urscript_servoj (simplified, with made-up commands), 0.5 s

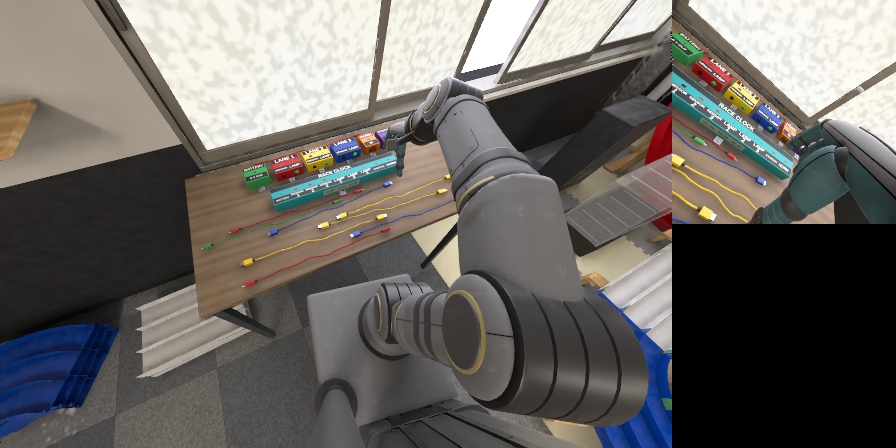R joints 12 -22 -8 120 13 48 -26, 394 -82 296, 0 0 -100, 100 0 0, 61, tips 13 -11 103, 13 89 104, 5 37 63. Torso joints 516. Base. Camera 6 144 674, 52 -11 -85, -21 -98 0
servoj([0.2153, -0.3821, -0.1386, 2.0870, 0.2198, 0.8335, -0.4579])
rq_move(63)
set_thumb([0.013, -0.011, 0.103])
set_index([0.013, 0.089, 0.104])
set_middle([0.005, 0.037, 0.063])
set_torso([0.516])
set_base([0.000, 0.000, 0.0000])

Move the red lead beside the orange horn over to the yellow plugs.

servoj([0.2155, -0.3825, -0.1354, 2.0751, 0.2167, 0.8446, -0.4513])
rq_move(64)
set_thumb([0.013, -0.010, 0.103])
set_torso([0.468])
